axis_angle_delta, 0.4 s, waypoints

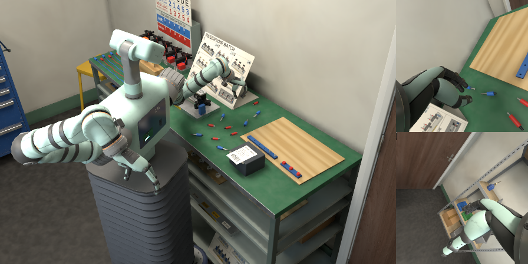R 354 -433 504, 0 0 -100, 100 0 0, 81, tips 13 -10 103, 18 89 104, 3 90 105. L 205 545 171, -1 1 -100, -72 -69 0, 17, tips 12 -25 105, 20 -54 105, 6 -54 105. Base. Camera 901 -1059 1284, -40 69 -60, 88 48 -4

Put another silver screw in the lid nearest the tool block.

right position: 0.1 0.0 0.0
left position: 12.6 -8.0 -3.6; rotation: -0.06 -0.05 -1.00 8.4; gripper: 1.7; thumb: 0.0 0.0 0.0; index: 0.0 -0.1 0.0; middle: 0.0 0.0 0.0
base: 0.0 0.0 0.0
